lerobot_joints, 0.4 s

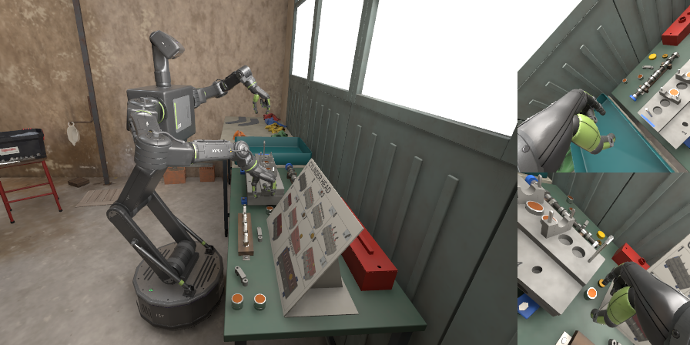R joints 78 57 -93 109 54 -47 41, 511 -196 913, 3 1 -100, 91 41 3, 34, tips 15 13 124, 15 81 125, 6 43 74, -10 40 66, -22 39 60. L joints 102 81 -75 125 81 -84 44, 410 329 1140, 1 0 -100, -100 -1 -1, 25, tips 15 -19 124, 15 -75 125, 6 -44 74, -10 -40 66, -21 -39 60. Torso joints 445. Base. Camera 620 -1093 1403, -14 91 -40, 99 16 3
{"right_j1.pos": 77.6, "right_j2.pos": 56.6, "right_j3.pos": -92.8, "right_j4.pos": 108.7, "right_j5.pos": 54.5, "right_j6.pos": -47.5, "right_j7.pos": 40.8, "right_grip.pos": 35, "right_thumb_x.pos": 15.0, "right_thumb_y.pos": 13.5, "right_thumb_z.pos": 124.5, "right_index_x.pos": 15.5, "right_index_y.pos": 80.8, "right_index_z.pos": 124.9, "right_middle_x.pos": 6.3, "right_middle_y.pos": 43.4, "right_middle_z.pos": 74.0, "right_ring_x.pos": -10.2, "right_ring_y.pos": 40.1, "right_ring_z.pos": 65.8, "right_little_x.pos": -21.5, "right_little_y.pos": 38.9, "right_little_z.pos": 59.5, "left_j1.pos": 102.4, "left_j2.pos": 81.4, "left_j3.pos": -74.7, "left_j4.pos": 125.1, "left_j5.pos": 81.3, "left_j6.pos": -84.2, "left_j7.pos": 44.1, "left_grip.pos": 26, "left_thumb_x.pos": 14.8, "left_thumb_y.pos": -18.9, "left_thumb_z.pos": 123.9, "left_index_x.pos": 14.8, "left_index_y.pos": -74.5, "left_index_z.pos": 125.1, "left_middle_x.pos": 6.4, "left_middle_y.pos": -43.7, "left_middle_z.pos": 73.7, "left_ring_x.pos": -9.8, "left_ring_y.pos": -40.0, "left_ring_z.pos": 65.8, "left_little_x.pos": -21.5, "left_little_y.pos": -39.1, "left_little_z.pos": 59.7, "t1.pos": 445.4, "forward.pos": 0.0, "left.pos": 0.0, "turn_left.pos": 0.0}

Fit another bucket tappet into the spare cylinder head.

{"right_j1.pos": 76.4, "right_j2.pos": 56.6, "right_j3.pos": -94.6, "right_j4.pos": 107.6, "right_j5.pos": 52.3, "right_j6.pos": -44.9, "right_j7.pos": 41.7, "right_grip.pos": 35, "right_thumb_x.pos": 14.9, "right_thumb_y.pos": 14.0, "right_thumb_z.pos": 124.3, "right_index_x.pos": 15.5, "right_index_y.pos": 80.9, "right_index_z.pos": 124.8, "right_middle_x.pos": 6.3, "right_middle_y.pos": 43.6, "right_middle_z.pos": 73.6, "right_ring_x.pos": -10.3, "right_ring_y.pos": 40.0, "right_ring_z.pos": 65.8, "right_little_x.pos": -21.4, "right_little_y.pos": 39.1, "right_little_z.pos": 59.9, "left_j1.pos": 102.6, "left_j2.pos": 81.3, "left_j3.pos": -74.5, "left_j4.pos": 125.0, "left_j5.pos": 81.4, "left_j6.pos": -84.4, "left_j7.pos": 44.0, "left_grip.pos": 26, "left_thumb_x.pos": 15.0, "left_thumb_y.pos": -18.4, "left_thumb_z.pos": 124.0, "left_index_x.pos": 14.8, "left_index_y.pos": -74.4, "left_index_z.pos": 125.1, "left_middle_x.pos": 6.4, "left_middle_y.pos": -43.7, "left_middle_z.pos": 73.9, "left_ring_x.pos": -9.9, "left_ring_y.pos": -40.1, "left_ring_z.pos": 65.2, "left_little_x.pos": -21.3, "left_little_y.pos": -39.1, "left_little_z.pos": 59.7, "t1.pos": 444.1, "forward.pos": 0.0, "left.pos": 0.0, "turn_left.pos": 0.0}
